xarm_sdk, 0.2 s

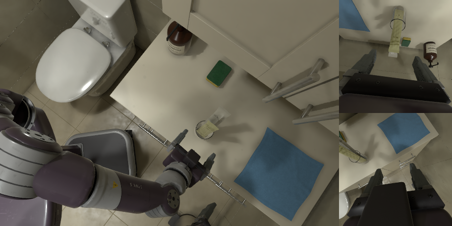R 599 -182 258, 55 23 -80, 41 -91 2, 72. L 568 32 272, 50 44 -75, -65 76 1, 94. Camera 493 52 954, 1 13 -99, 99 -14 0
right.set_servo_cartesian([599.3, -182.0, 257.7, 178.9, -36.5, 25.1])
right.set_gripper_position(650)
left.set_servo_cartesian([567.8, 32.0, 272.3, 179.4, 41.7, -139.5])
left.set_gripper_position(846)

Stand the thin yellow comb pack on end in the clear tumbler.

finish()
